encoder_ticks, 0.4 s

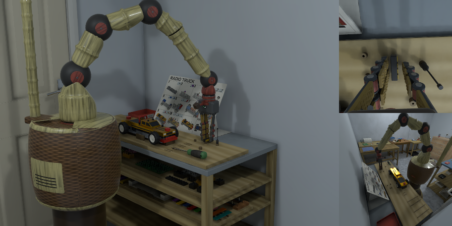R joints 45 29 35 81 0 36 -27, 459 -430 49, 0 0 -100, -31 -95 0, 26. Torso joints 251. Camera -1469 -1260 697, 85 46 -25, 47 -88 -1
2562,2379,2441,2964,2048,2455,1740,26,251

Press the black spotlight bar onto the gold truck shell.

2561,2379,2441,2965,2048,2456,1741,0,251
